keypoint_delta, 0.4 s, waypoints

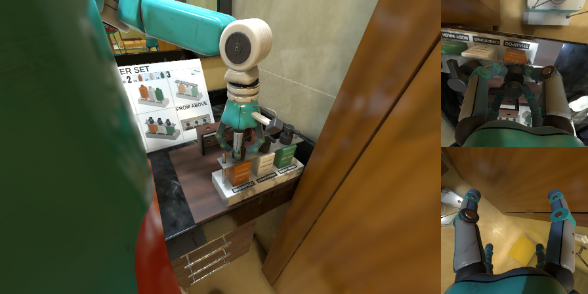R 368 -219 -372, 49 83 27, 47 1 -88, 126, tips 0 -73 123, 72 0 123, 0 72 123, -72 0 123. L 44 254 317, 1 100 1, -21 1 -98, 35, tips 0 25 123, 24 0 123, 0 -23 123, -24 0 123. Base. Head 58 38. Camera 406, 0 62 79, 100 0 0

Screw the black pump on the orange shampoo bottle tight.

R500500500 L500500500504499519496499481t500498500i500500500m500502500r506500500 B500500500
